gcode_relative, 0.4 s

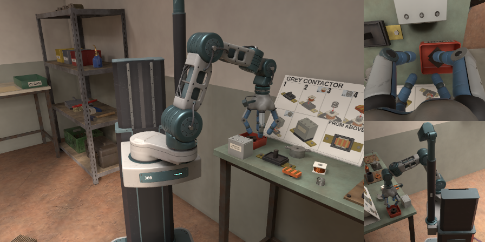R 76 465 74, 0 0 -100, -92 38 0, 56, tips 0 -37 158, 38 0 157, 0 37 158, -38 0 158. Base. Camera 1093 -85 496, -93 20 -32, 22 98 -2

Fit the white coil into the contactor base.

G91 G1 X80.1 Y36.1 Z0.2 A0.0 B0.0 C-6.8 S56.1
